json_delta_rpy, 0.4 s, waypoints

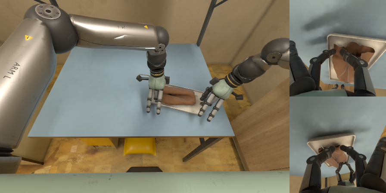R 466 -285 49, 1 39 -92, -95 30 11, 12, tips 0 -16 145, 23 102 129, 0 14 147, -23 101 131. L 502 -74 28, -16 -10 -98, 95 -29 -13, 8, tips 0 14 145, 23 -102 129, 0 -12 146, -23 -103 129. Base. Camera 127 -3 575, 57 0 -82, -1 -100 0

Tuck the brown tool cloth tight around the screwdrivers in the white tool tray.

{"right": {"position": {"x": 0.2, "y": -0.2, "z": 0.2}, "thumb": {"thumb_x": 0.0, "thumb_y": -0.1, "thumb_z": -0.6}, "index": {"index_x": 0.0, "index_y": -0.4, "index_z": 0.2}, "middle": {"middle_x": 0.0, "middle_y": 0.4, "middle_z": 0.1}, "ring": {"ring_x": 0.0, "ring_y": 2.3, "ring_z": -2.2}}, "left": {"position": {"x": 0.0, "y": 0.4, "z": -2.7}, "rotation": {"roll": 0.0, "pitch": 0.6, "yaw": 0.5}, "thumb": {"thumb_x": 0.0, "thumb_y": 0.5, "thumb_z": -0.7}, "index": {"index_x": 0.0, "index_y": 0.1, "index_z": 0.0}, "middle": {"middle_x": 0.0, "middle_y": 0.1, "middle_z": 0.0}, "ring": {"ring_x": 0.0, "ring_y": 0.5, "ring_z": 0.3}}, "base": {"forward": 0.0, "left": 0.3, "turn_left": 0.0}}
